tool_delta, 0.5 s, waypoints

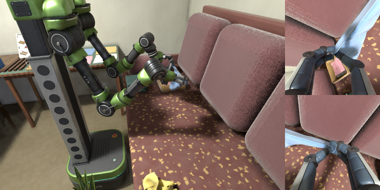R 203 448 794, 86 47 19, 38 -37 -85, 0, tips 0 -2 143, 12 1 146, -12 2 147. L 167 449 1025, 82 52 25, -36 79 -50, 0, tips 0 11 145, 12 -2 142, -12 -4 141. Base. Camera 1454, -3 55 84, 100 5 0

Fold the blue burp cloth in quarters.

R500501500500500500500t500523485i500481489m500480488 L501500500499501500501t500497498i500504498m500506498 B501500500
